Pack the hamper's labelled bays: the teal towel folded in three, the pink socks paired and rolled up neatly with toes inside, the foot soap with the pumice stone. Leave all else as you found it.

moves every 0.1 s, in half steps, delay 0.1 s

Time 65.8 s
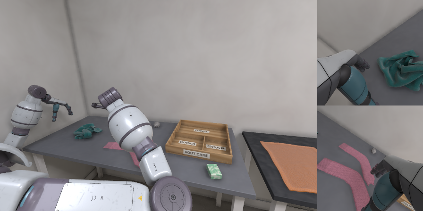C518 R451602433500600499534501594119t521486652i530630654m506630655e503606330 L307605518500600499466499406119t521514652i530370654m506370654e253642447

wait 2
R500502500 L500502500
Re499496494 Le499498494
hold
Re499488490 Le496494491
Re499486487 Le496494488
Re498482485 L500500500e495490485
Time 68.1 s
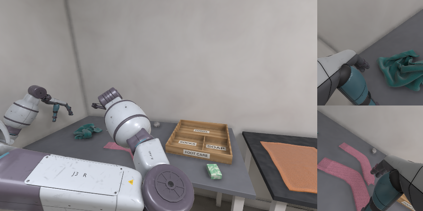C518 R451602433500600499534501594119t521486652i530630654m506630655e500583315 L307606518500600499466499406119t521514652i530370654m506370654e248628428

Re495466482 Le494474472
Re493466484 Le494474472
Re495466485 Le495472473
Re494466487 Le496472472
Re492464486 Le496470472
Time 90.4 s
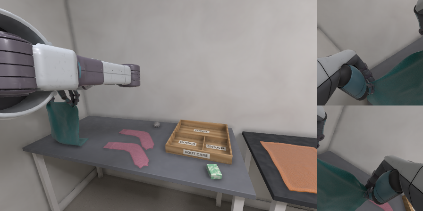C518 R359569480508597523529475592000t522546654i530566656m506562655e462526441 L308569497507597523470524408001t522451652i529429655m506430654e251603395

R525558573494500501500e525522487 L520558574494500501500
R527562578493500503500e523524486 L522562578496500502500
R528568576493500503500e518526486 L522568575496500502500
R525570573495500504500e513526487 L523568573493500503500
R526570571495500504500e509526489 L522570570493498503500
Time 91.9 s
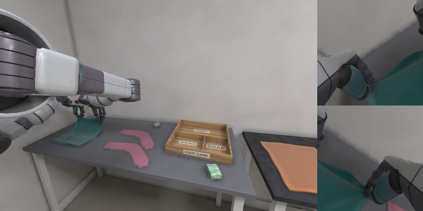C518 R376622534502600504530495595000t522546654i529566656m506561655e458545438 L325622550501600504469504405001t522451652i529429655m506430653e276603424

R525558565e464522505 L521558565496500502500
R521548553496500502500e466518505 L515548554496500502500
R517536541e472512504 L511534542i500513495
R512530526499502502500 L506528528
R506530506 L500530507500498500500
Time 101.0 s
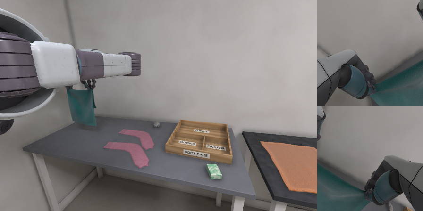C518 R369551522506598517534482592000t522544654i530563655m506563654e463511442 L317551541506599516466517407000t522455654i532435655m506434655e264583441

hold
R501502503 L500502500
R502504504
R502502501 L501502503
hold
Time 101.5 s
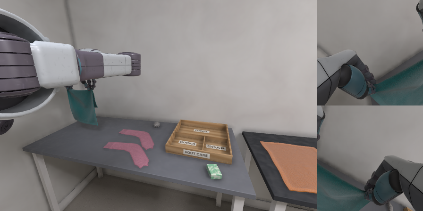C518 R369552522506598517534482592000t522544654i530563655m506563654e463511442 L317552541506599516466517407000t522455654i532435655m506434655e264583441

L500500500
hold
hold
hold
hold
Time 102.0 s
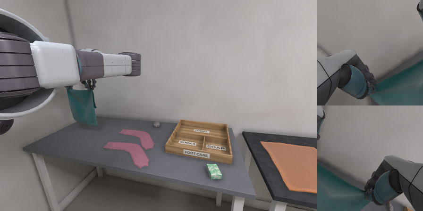C518 R369551522506598517534482592000t522544654i530563655m506563654e463511442 L317552541506599516466517407000t522455654i532435655m506434655e264583441

hold
hold
hold
hold
hold
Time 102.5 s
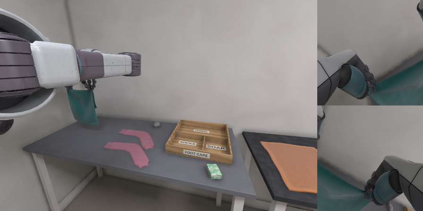C518 R369551522506598517534482592000t522544654i530563655m506563654e463511442 L317552541506599516466517407000t522455654i532435655m506434655e264583441

hold
hold
R514500500 L515500498
R532500499 L533500497
R554500496 L554500496
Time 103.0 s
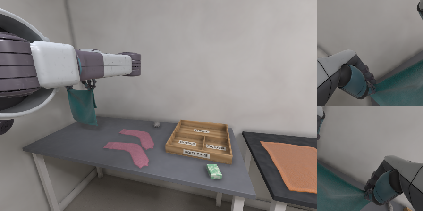C518 R371551522506598517534482592000t522544654i530563655m506563654e466511441 L319552541506599516466517407000t522455654i532435655m506434655e266583442

R570500494499500502500e556498471 L569498496
R589500494497500501500e571496462 L589498494499500502500
R601498493497500501500e579498453 L601498493
R609500492497500501500e582504448 L609500492497500501500
R609498492497500501500e580502444 L609498492
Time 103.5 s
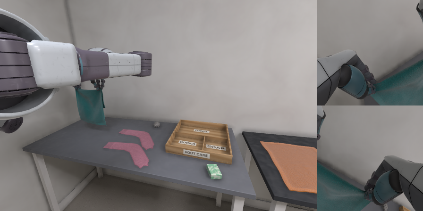C518 R395551520506599515534484593000t522544654i530563655m506563654e484511431 L343552540505599515466516407000t522455654i532435655m506434655e279584449

R609500492e577500442 L609498492
R609498492496500502500e573500440 L609498492499502502500
R607498491e568502436 L607498491
R607498491e564500436 L609498492497500501500
R607500491e559500436 L609498492
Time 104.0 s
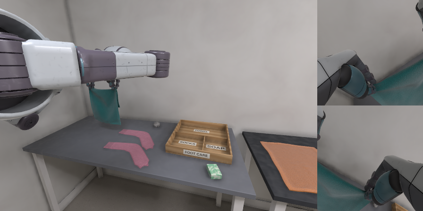C518 R423551518505599513534486593000t522544654i530563655m506563654e503511415 L372551538505599513466514407000t522455654i532435655m506434655e298581456

R609502492497502501500e556502436 L609502492
R607498494e551500438 L606498493500500500500
R607496494497500501500e546498437 L606496493
R609498492e545498436 L607498491497502501500
R609498492499500502500e541498438 L609498492e567472518
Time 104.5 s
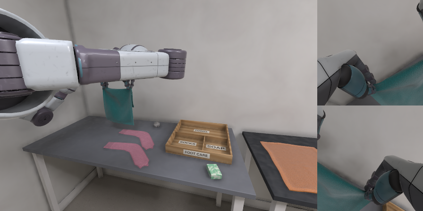C518 R449551517504599511534488593000t522544654i530563655m506563654e516511398 L397551536504599511466512407000t522455654i532435655m506434655e319578461

R607498491499500502500e537500441 L609500492e548460525
R609498492497500501500e533500443 L606498493500500500500e528442534
R606500493e528498447 L606498493498500499500e519428541
R606498493e525498449 L605498495498500499500e518418542
R607498491499502502500e524498451 L606500493498500499500e524414541
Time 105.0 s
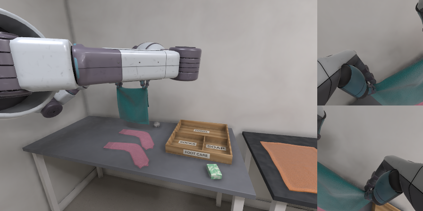C518 R477551515504599509534490593000t522544654i530563655m506563654e524511383 L426551534503600509465510407000t522455654i532435655m506434655e328562470

R609500492e520498456 L606500493498500499500e535414534
R609500492497500501500 L606500493e558434517
R609498492t502523492 L606498493497502498500e580456500
R607498491 L609500492e592470489
R607500491499500502500 L607498494498500499500e595470484
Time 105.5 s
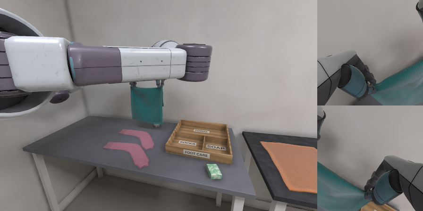C518 R505551513503600507535492594000t522544654i530563655m506563654e529510373 L454551532502600507465507407000t522455654i532435655m506434655e345546473

R607496491 L609498492e595466480
R606496493498500499500 L605498490500500500500e586450483
R591500494498500499500 L592500492e566436489
R576500496 L576496496499500497500e548430495
R557498496500502500500 L555496499e534440498
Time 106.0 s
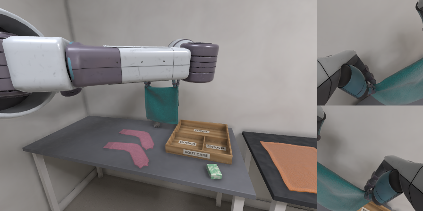C518 R532550511502600506534494594000t522544654i530563655m506563654e530510369 L480551530501600506465506406000t522455654i532435655m506434655e366531470

R537500497 L538500500e522454499
R520500498 L518502502
L504498500
hold
hold
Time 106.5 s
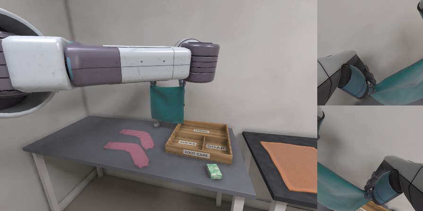C518 R539550511502600506535494593000t522544654i530563655m506563654e530510369 L487551530502600505465506406000t522455654i532435655m506434655e369525470

L500498500
hold
hold
L500500500499500502500 B501498500
B502494500
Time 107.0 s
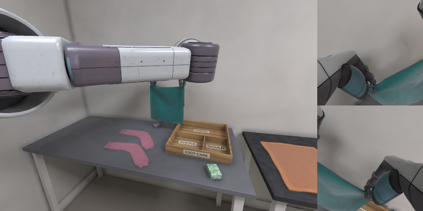C518 R539550511502600506535494593000t522544654i530563655m506563654e531510369 L487550530502600505465506406000t522455654i532435655m506434655e370525469

B504490500
B505485500
B507480499
B509475499
B511472500
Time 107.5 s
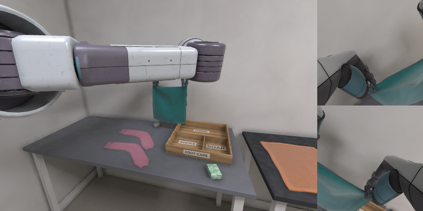C518 R546550511502600506535494593000t522544654i530563655m506563654e540510369 L495550530502600505465505406000t522455654i532435655m506434655e379525470

B511469500
B512466500
B513464499
B514463499
B514462499
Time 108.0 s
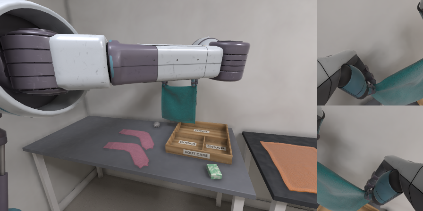C518 R565550511502600506535494593000t522544654i530563655m506563654e559510369 L514550531502600505465505406000t522455654i532435655m506434655e398525471

B514461500
B514461500
B514463500
B513464499
B512466499
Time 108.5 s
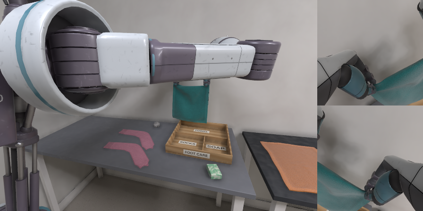C518 R587550512502600506536494593000t522544654i530563655m506563654e580510370 L536550532502600505465505406000t522455654i532435655m506434655e420525471

B511469499
B510472500
B509476500
B508480500
B506485500
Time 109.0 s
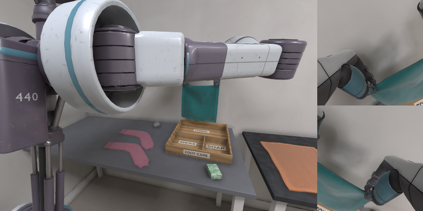C518 R604550512502600506536494593000t522544654i530563655m506563654e595510370 L552550532501600505465505407000t522455654i532435655m506434655e435525472

B504489500
B502494500
hold
hold
hold
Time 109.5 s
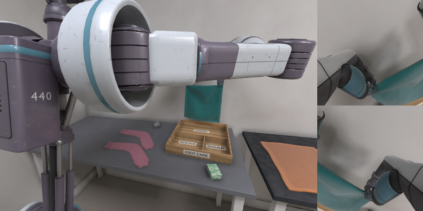C518 R608550512502600506536494593000t522544654i530563655m506563654e598510370 L556550532502600505465505407000t522455654i532435655m506434655e438525472

hold
hold
hold
hold
hold
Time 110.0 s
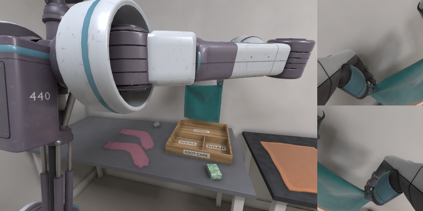C518 R608550513502600506536494593000t522544654i530563655m506563654e598510370 L556551532502600505465505407000t522455654i532435655m506434655e438525472

hold
hold
hold
hold
hold
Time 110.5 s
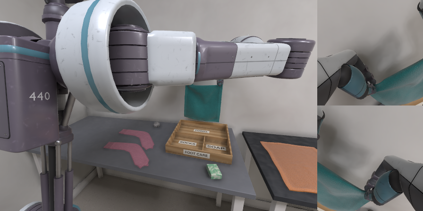C518 R607550513502600506536494593000t522544654i530563655m506563654e598510370 L556550532502600505465505407000t522455654i532435655m506434655e438525472

hold
hold
hold
hold
hold
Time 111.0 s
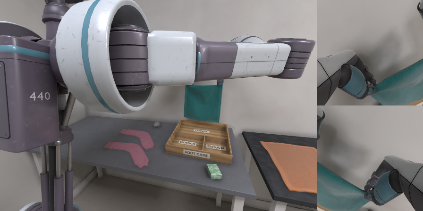C518 R607550513502600506536494593000t522544654i530563655m506563654e598510370 L556550532502600505465505407000t522455654i532435655m506434655e438525472

hold
hold
hold
hold
hold
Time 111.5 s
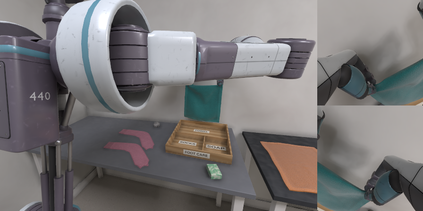C518 R607550513502600506536494593000t522544654i530563655m506563654e598510370 L556550532502600505465505407000t522455654i532435655m506434655e438525472

hold
hold
hold
hold
hold
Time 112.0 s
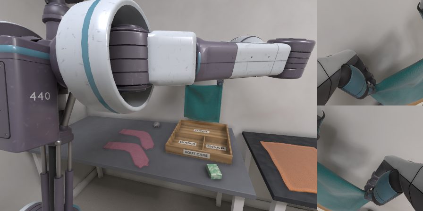C518 R607550513502600506536494593000t522544654i530563655m506563654e598510370 L556550532502600505465505407000t522455654i532435655m506434655e438525472

hold
R502512501 L502512501e495494504
R502528504 L503528502e491488506
R504550505 L502548504e487488509
R503560507 L503560507e486486508
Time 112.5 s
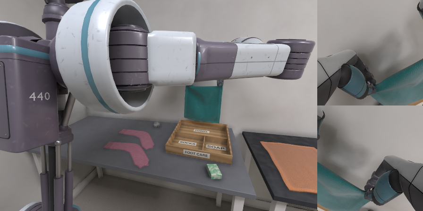C518 R608554513502600506536494593000t522544654i530563655m506563654e598512371 L557554532502600505465505407000t522455654i532435655m506434655e437523473

R502568504 L502568504e487486509
R501566498498500499500 L500564500e487498506
R498564485 L495560485e483520504
R491558473 L489560469e476534504
R484556454 L484558454e470538507
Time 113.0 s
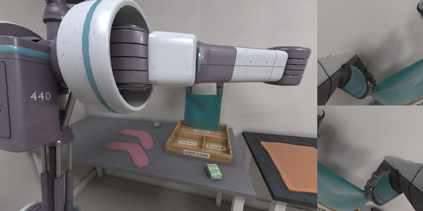C518 R608571512502600505536495593000t522544654i530563655m506563654e598517368 L556571531502600505465505407000t522455654i532435655m506434655e433525475

R478552444 L478554444e464538508
R477552439 L477552439e464538508
R476548440 L477548439e466536505
R476550440 L477550439e470534503
R477548439 L476548440e470532503
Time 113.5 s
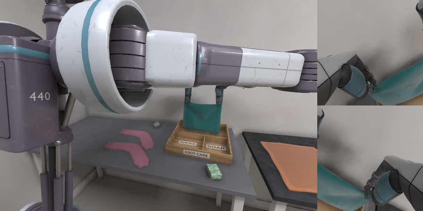C518 R602586496503600505536494593000t522544654i530563655m506563654e602520354 L550586515502600506465506407000t522455654i532435655m506434655e424535476

R477550436 L475548437e474534500
R477548436 L475548437e475534498
R476546440 L477546439e478532498
R478548444 L478548444e482532496
R487552464 L486552465e488530493
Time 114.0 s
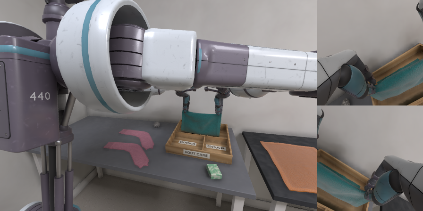C518 R596597481503600505536494593000t522544654i530563655m506563654e603521340 L545597500502600506465506407000t522455654i532435655m506434655e417544476

R497550493 L497550493e498522492
R509552527 L510554525e509518489
R519556549 L519556549e517518487
R523552561502500501500 L523552561e522514488
R524552560503500499500 L524552560501502498500e526514485
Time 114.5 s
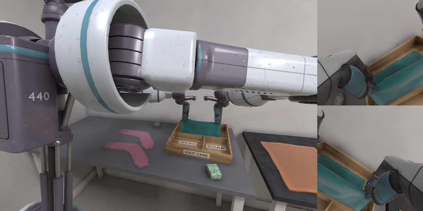C518 R598612486502600505536495593000t522544654i530563655m506563654e601527348 L547612505501600505465505406000t522455654i532435655m506434655e420549473

R523554557504500498500 L523552557504502498500e527516484
R523550557 L522548559e531514481
R522552556504500498500 L522550559504500498500e536514480
R523552557 L521552560504500498500e538514477
R522552556 L522550556504500498500e542514474
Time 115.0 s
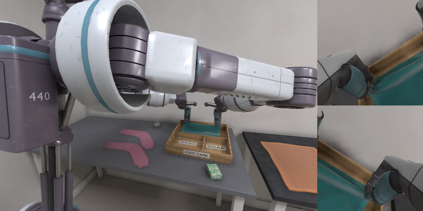C518 R603625499503600507536493593000t522544654i530563655m506563654e597535364 L552625519502600506464506407000t522455654i532435655m506434655e430552468

R519546552 L519546552e544510471
R516538538 L515536540
R512524526504500498500 L511522528
R506512513 L505510515
R502504504501500498500 L501504506
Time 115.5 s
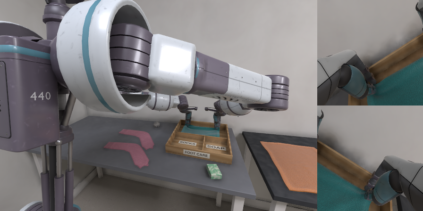C518 R607635510503600508535491593000t522544654i530563655m506563654e592540375 L556635529503600507464507407000t522455654i532435655m506434655e439554462

R502498501
L500500500503500499500
hold
L500500500
hold
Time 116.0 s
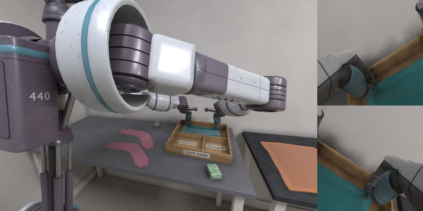C518 R607635510503600508535491593000t522544654i530563655m506563654e592540375 L556635530503600508464509407000t522455654i532435655m506434655e439554462

hold
hold
hold
R498502499t502520493i499488495m500497498 L499502497t501479493i498514495m500506497
R498504496t501509496i499499498m500505499 L499504497t500490496i498503498m500498498
Rt500497499i499512501m499513500 L499504497t499503499i498490500m500490499
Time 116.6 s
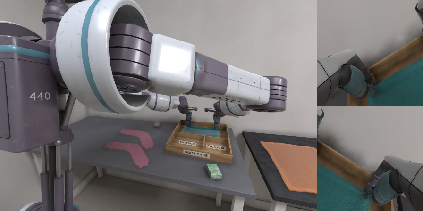C518 R607635510504600508535491593000t522545653i530565655m506566654e592540374 L556635529503600508465509407002t521456654i530436655m506432655e438555462

R499494497t500492500i499516501m500514501 L499494497t500507499i499485500m500488500
R498458496t500490500i500514499m500511501 L498458496t500508499i500483499m500490500
R493422493t500499500i500501499m500500501 L493422493t500499500i500498499m500502500e468468532
R475406484t500501500i500500499m500499500 L472408485t500499500i500501499m500502500e444462545
R451420469t500499500i500501500m500502500 L451418469t500502500i500499500m500498500e425470548
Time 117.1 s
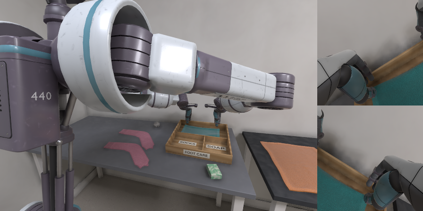C518 R605622508504600509536491593016t522539653i530577655m506576655e595535369 L554622528503600509465510407014t521459653i530424655m506425655e432549468

R430434461t500493500i500506500m500507499 L430436461t500508500i500493500m500492500e408482546
R419440459t500498500i500501500m500502500 L422440458t500502500i500499500m500499500e401484542
R415446454t500497500i500503500m500502500 L414446456497500501500t500502500i500498500m500498500e402486536
R422454456t500495500i500505500m500505500 L419452456t500504500i500496500m500496500e411486529
R449468473t500494500i500507500m500506500 L449466473t500507500i500493500m500493500
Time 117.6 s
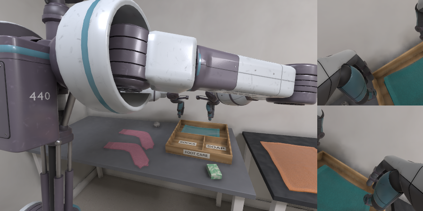C518 R586607497504600509536490593028t521534653i530582655m506582654e600529358 L534607516504599509465510407026t521465653i530418655m506419654e406546478

hold
R500504500i500502500m500502500
Lm500499500
hold
hold
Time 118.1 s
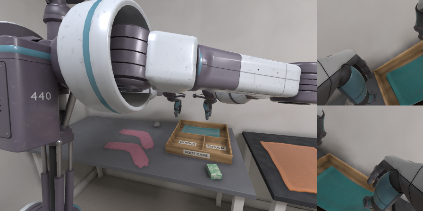C518 R583606496503600508535491593037t521530653i530587655m506587654e600528357 L532606515503600508464509407037t521471653i530413655m506413655e404545479

R497496498 L494496499
R498496499
hold
hold
R500502500
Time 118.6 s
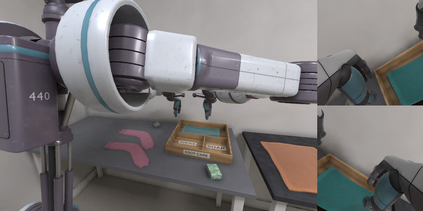C518 R583605496504600508535491593037t521530653i530587655m506587654e600528357 L531605515503600508464509407037t521471653i530413655m506413655e404545479

hold
R488500497500498500500t500501500i500499500 L488500500t500502500i500498500m500498500
R469504493500494500500t500506499i500496499m500498499 L467504500
R444510484500490500500t500501500i500499500m500499500 L436510505500498500500
R419512478500486500500t500505500i500497500m500498500e500502496 L409512506e414504510
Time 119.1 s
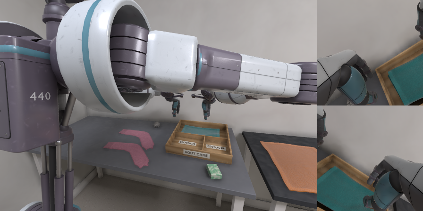C518 R577606494503600508532491594032t521533653i530585654m506586654e600529356 L525606515503600508465509407040t521472653i530412655m506411655e397546479

R405512474498484499500t500497501i500501501m500500501e500502500 L391512508497498501500e399500507
R401512473497482501500e498506503 L389512508e395500502
R401514473499482502500e497510505 L389514508497498501500e393500497
R404516473499482502500t500499500e496512507 L390516506e395500494
R404516473497482501500e495514511 L391516508e396496489
